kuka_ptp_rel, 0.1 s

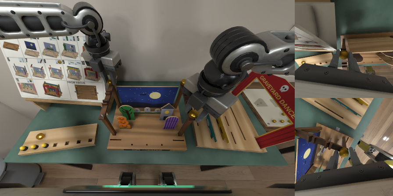R joints 93 49 -89 137 -86 91 142, 290 -148 221, -1 0 -100, -81 -59 1, 34. L joints 103 39 -104 103 -81 83 45, 440 150 224, 0 0 -100, -30 -96 0, 26. Torso joints 421. Base. Head 0 52. Camera 115 0 527, 61 0 -79, 0 -100 0

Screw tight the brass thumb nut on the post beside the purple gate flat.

R: PTP_REL {A1 -0.51, A2 -0.01, A3 0.48, A4 0.02, A5 -0.18, A6 0.35, A7 -12.17}
R: GRIP(40.7)
L: PTP_REL {A1 -0.66, A2 0.12, A3 0.83, A4 -0.09, A5 -0.41, A6 0.51, A7 -11.66}
L: GRIP(0.8)
